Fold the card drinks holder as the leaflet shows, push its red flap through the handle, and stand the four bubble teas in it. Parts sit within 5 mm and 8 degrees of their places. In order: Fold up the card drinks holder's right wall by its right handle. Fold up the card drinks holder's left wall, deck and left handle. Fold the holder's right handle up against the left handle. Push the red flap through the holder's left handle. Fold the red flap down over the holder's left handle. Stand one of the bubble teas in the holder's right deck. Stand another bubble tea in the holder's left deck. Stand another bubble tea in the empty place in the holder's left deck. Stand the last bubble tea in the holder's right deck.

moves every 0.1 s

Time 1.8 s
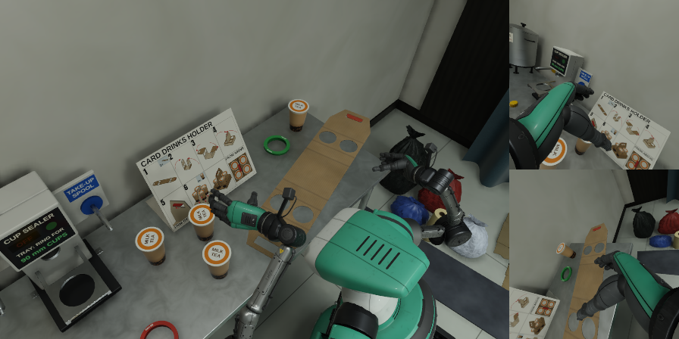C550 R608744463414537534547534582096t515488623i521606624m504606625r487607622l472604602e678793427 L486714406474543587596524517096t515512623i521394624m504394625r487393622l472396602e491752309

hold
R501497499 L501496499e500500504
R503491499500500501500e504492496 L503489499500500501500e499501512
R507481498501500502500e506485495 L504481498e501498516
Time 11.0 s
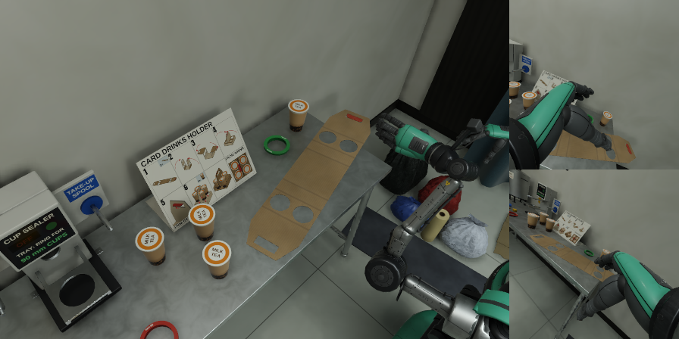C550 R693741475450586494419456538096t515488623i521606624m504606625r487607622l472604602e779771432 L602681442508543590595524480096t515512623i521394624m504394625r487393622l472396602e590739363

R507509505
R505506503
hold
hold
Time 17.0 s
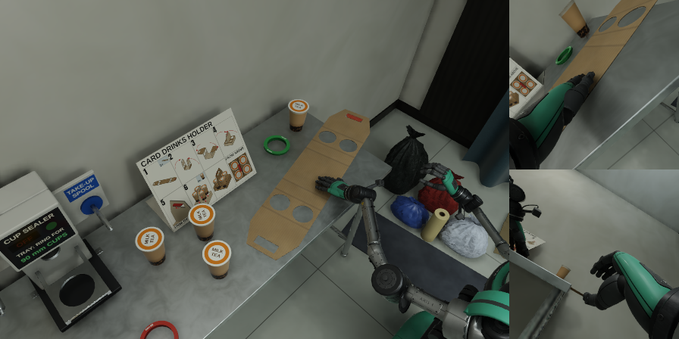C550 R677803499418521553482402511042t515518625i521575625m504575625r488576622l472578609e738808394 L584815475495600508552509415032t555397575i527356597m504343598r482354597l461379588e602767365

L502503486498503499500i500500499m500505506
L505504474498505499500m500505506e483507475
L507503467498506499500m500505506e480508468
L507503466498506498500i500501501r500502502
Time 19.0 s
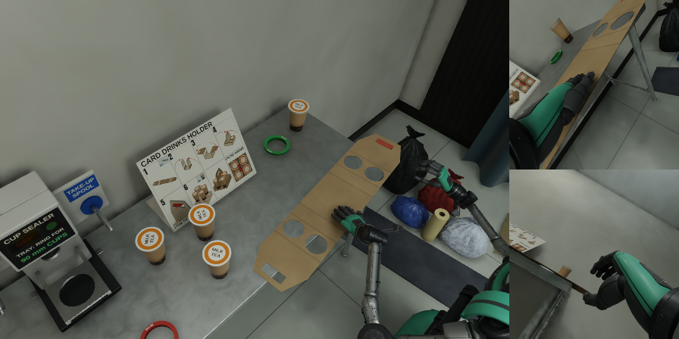C550 R672804505416521550482402511042t515518625i521575625m504575625r488576622l472578609e734807402 L593814435497599510526510404030t555397575i527356597m504346601r483356598l460378587e585772324

R468504536500496499500e482491547 Ll499497496
R471504534500496499500e483488545 Lm501511512r500499500
R473503532500497499500e482485542 L501505498496500499500l500498498
R476504528499497499500 Ll500499498
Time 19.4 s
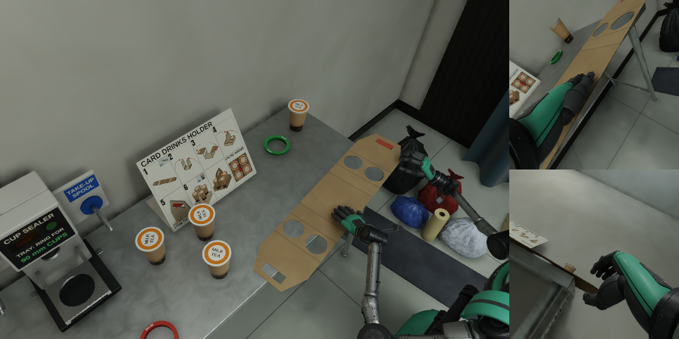C550 R659806519413521545482402509042t515518625i521575625m504575625r488576622l472578609e726803421 L593814435497599510526510404030t555397575i527356597m504346601r482354597l460377585e584772324

R480503523499497499500 Ll500498498
R489502514 Lm501510510l500500499
Lm501512511r500500499l500501501
R499500501
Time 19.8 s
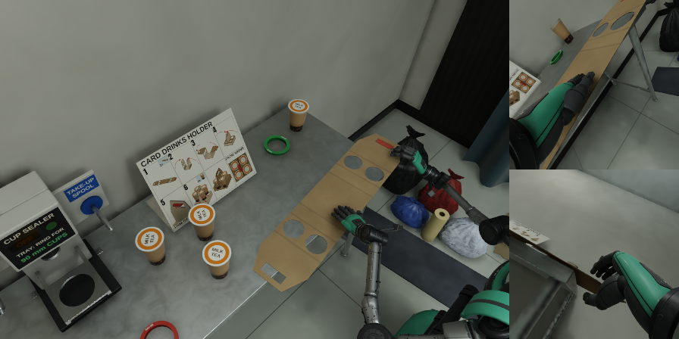C550 R653806526412521542481402509042t515518625i521575625m504575625r488576622l472578609e722798430 L593814435497599510526510404030t555397575i527356597m504346602r483355597l460377584e585772324

Lr500501500
hold
Lr500500501
Lm502511511
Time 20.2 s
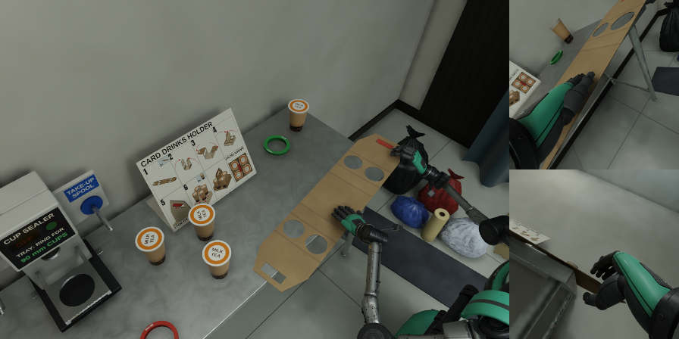C550 R653806526412521542481402509042t515518625i521575625m504575625r488576622l472578609e722798430 L593814435497599510526510404030t555397575i527356597m504347601r482355597l460377585e585772324

R500501500
R500501501
Lm502512512r500500499
hold
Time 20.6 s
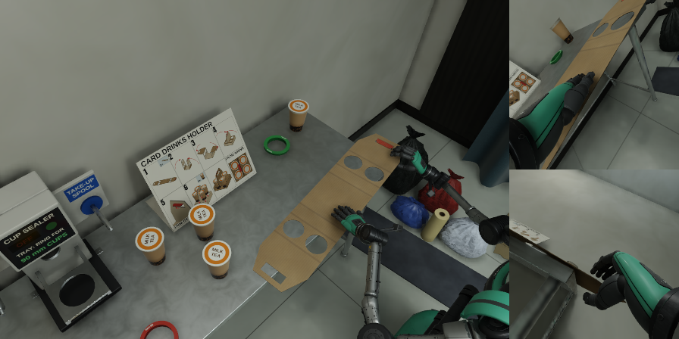C550 R653807526412521542481402509042t515518625i521575625m504575625r488576622l472578609e722797430 L593814435497599510526510404030t555397575i527356597m505346601r483355598l460377585e585772324

Lr500500499
Lm501512512
Rt500506500i500496501m500496501r500495500l500495500
hold
Rt500506500i500495500m500495500r500495500
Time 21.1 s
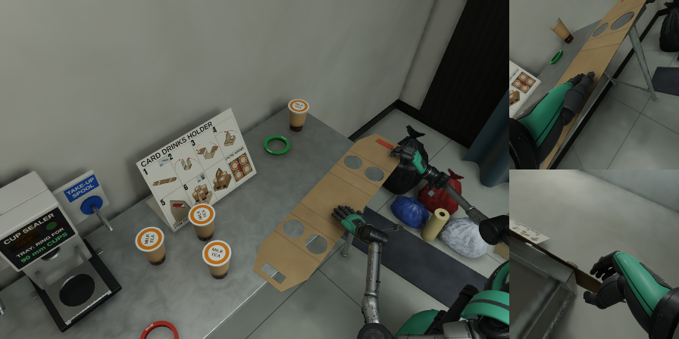C550 R653806526412521542481402509035t515522625i521572626m504573626r488573622l472574609e722797430 L593814435497599510526510404030t555397575i527356597m504346602r483355597l460377585e585772324

Rt500505500i500493500m500494500r500495500l500495500
Rt500505500i500493500m500494500r500495500l500495500
Rt500505500i500494500m500495500r500495500l500495500
Rt500505500i500493500m500494500r500495500l500495500
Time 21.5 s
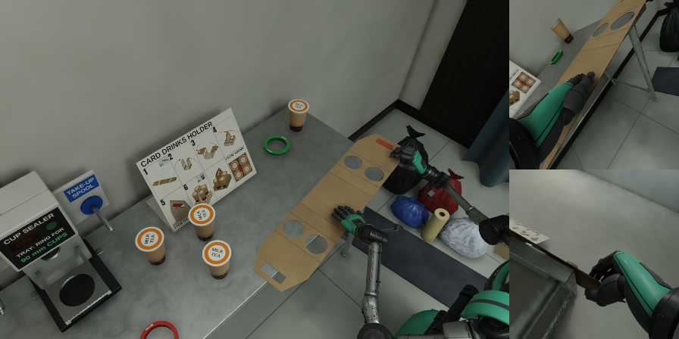C550 R653806526412521542481402509022t515528625i521565626m504566626r488567622l472569609e722797430 L593814435497599510526510404030t555397575i527356597m504346602r483355597l460377585e585772324

Rt500505500i500493500m500494500r500495500l500495500
Rt500505500i500493500m500494500r500495500l500495500
Rt500505500i500493500m500494500r500495500l500494500
Rt500505500i500493500m500494500r500495500l500494500
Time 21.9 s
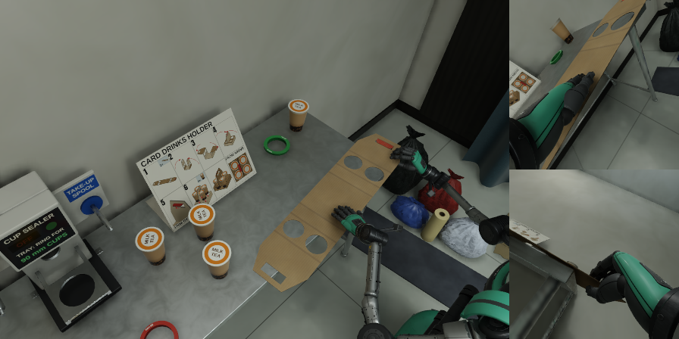C550 R653806526412521542481402509009t515534625i521557626m504559626r488561622l472563609e722797430 L593814435497599510526510404030t555397575i527356597m504346602r483355597l460377585e585772324

Rt500505500i500498499m500494500r500495500l501494500 Lm501513512
Rt500505500m500494500r500494500l501494500
Rt500505500m500495500r500494500l500494500
Rt500506498i500493498m500498498r500493500l500493500
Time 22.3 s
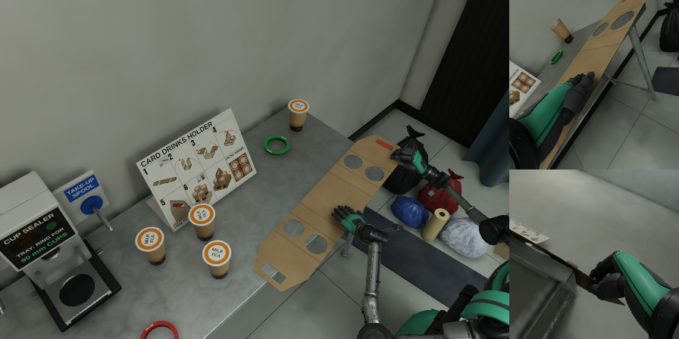C550 R653806526412521542481402509001t516539625i521556626m504554627r488554622l472555609e722797430 L593814435497599510526510404030t555397575i527356597m504347602r483355597l460377585e585772324

R499501500t502518492i499486496m500495496r500493500l500494500
Rt503530484i498481492m501491494 Lm502512512
Rt504533482i498480491m501490495r501494497
R499501500500500500500r501493497
